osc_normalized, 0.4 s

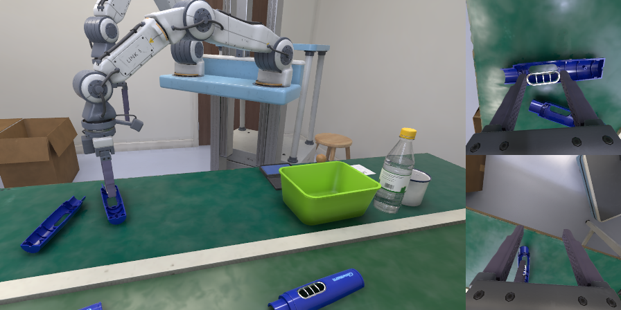R 679 -150 163, 0 0 -100, -87 50 0, 62. L 824 -2 48, -1 0 -100, 50 87 0, 53. Camera 1181 545 389, -80 -45 -39, -50 87 4

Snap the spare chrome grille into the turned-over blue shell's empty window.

[0.000, -0.001, 0.000, 0.000, 0.000, 0.000, -0.56, -0.003, -0.005, -0.035, 0.000, 0.001, -0.015, -0.21]
